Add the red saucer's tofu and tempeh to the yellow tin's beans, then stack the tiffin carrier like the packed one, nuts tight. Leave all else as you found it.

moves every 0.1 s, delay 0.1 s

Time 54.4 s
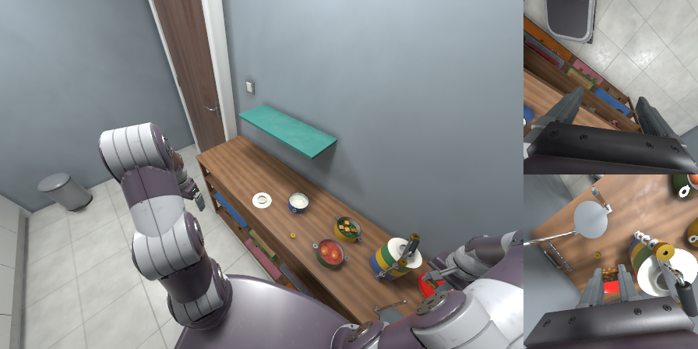C546 R633666286505600493458508590027e591556267 L424653356500600499405500533094e444547310

R456485529499480503500
R459495536499480503500
R465507542500480503500
R471517545501481503500
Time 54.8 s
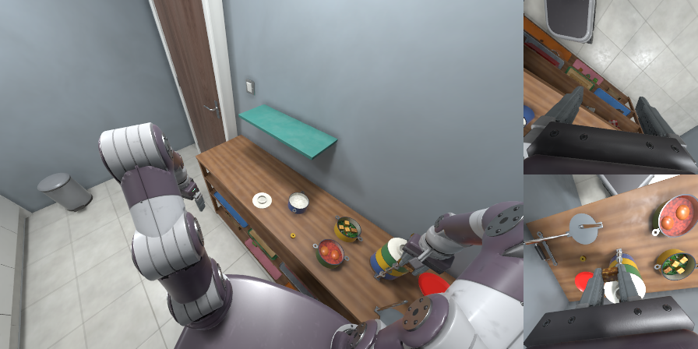C545 R616659298505600492435509575027e579550271 L424653356500600499405500533094e444547310

R478525546502483503500
R483529546502485503500
R487533545502486503500
R490535544503487502500
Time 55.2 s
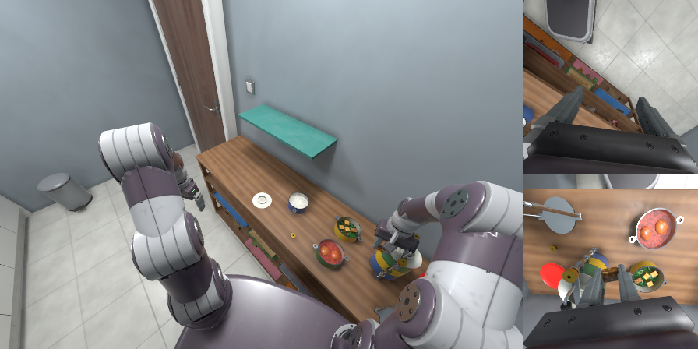C546 R606668317503600493418506557027e579557284 L424653355500600499406500533094e444547310

R493538542503488502500
R496539540503488501500
R498540539503489501500
R499540538504489501500
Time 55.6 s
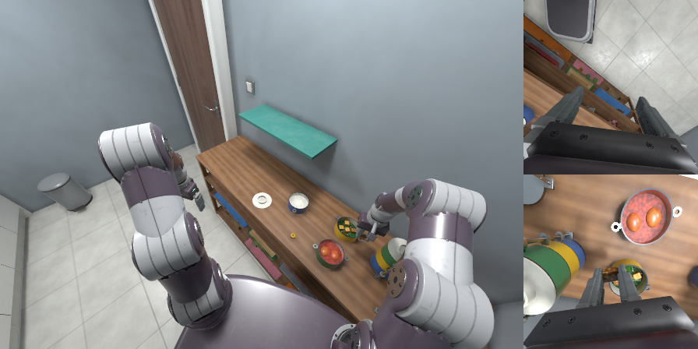C546 R603684334501600496409503542027e581572298 L424653355500600499406500533094e444547310

R500535530503491501500
R501527521503493500500
R501514511502496500500
hold
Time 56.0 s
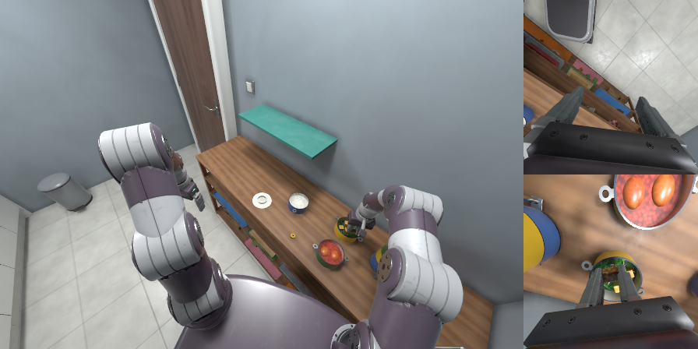C546 R603698346500600499405500530027e583588307 L424653355500600499406500533094e444547309

hold
hold
R500508500
R500515500
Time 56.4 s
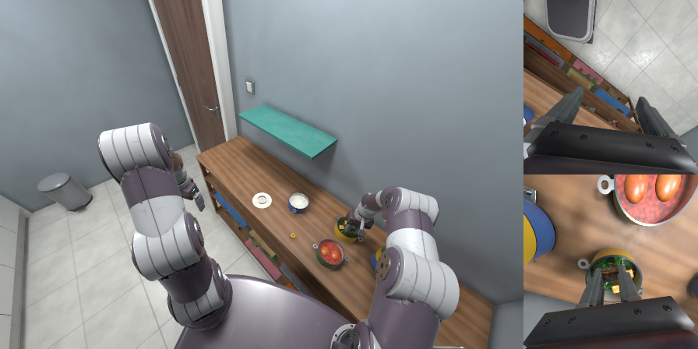C546 R603700348500600500404500529027e583589307 L424653355500600499405500533094e444547310

R500518499
R501516499501500500500
R500514499
R500511499501500500507
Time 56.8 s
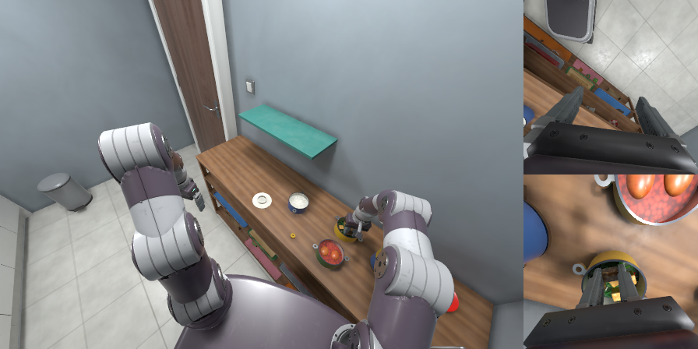C546 R603706348500600500404500529027e584595309 L424653355500600499406500533094e444547309

R500507499
hold
hold
hold
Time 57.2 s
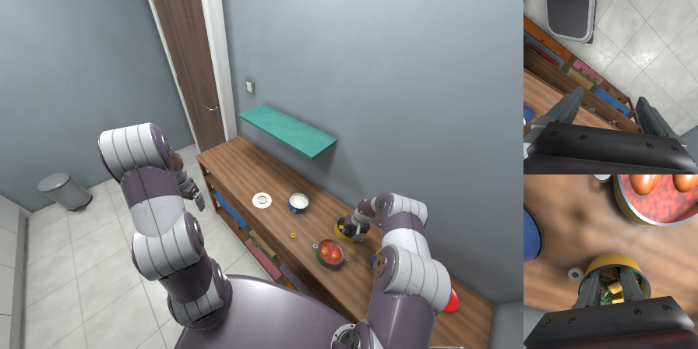C546 R603710348500600500404500529034e584597309 L424653355500600499405500533094e444547309

hold
R500484499
R498471501500500499495
R489468511503501497500
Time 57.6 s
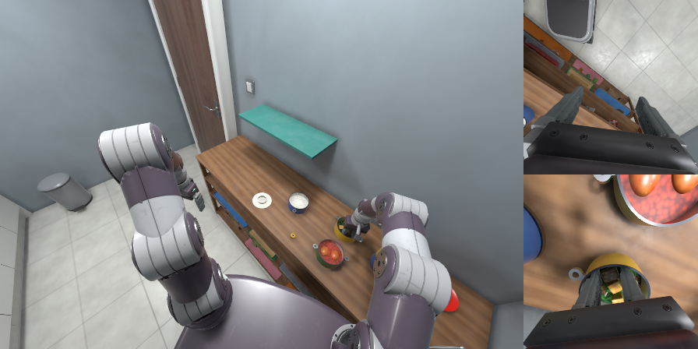C546 R603708348500600500404500529034e584595309 L424653355500600499405500533094e444547309

R478475522506503496496
R468484532507504496500
R463491537507504496497
R461495538507504498500
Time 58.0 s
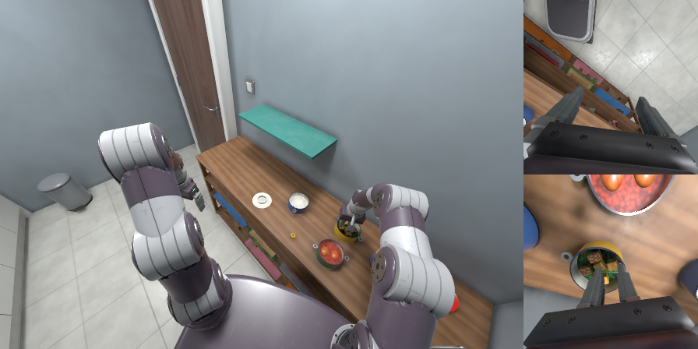C546 R596697356505600507405503532025e576587310 L424653355500600499405500533094e444547310

R460496538507505500497
R460496537505505501500
R459497536504504502500
R460499536503505502500
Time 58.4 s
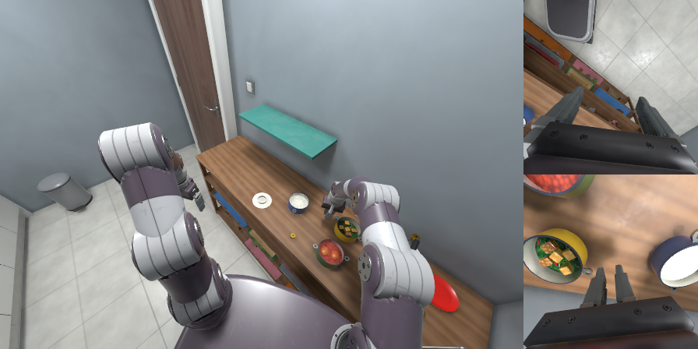C546 R579696372508599515408502539019e565591315 L424653355500600499406500533094e444547309

R461501534502505502500
R469505527501505501500
R479509519501503500500
R490507509501502500500
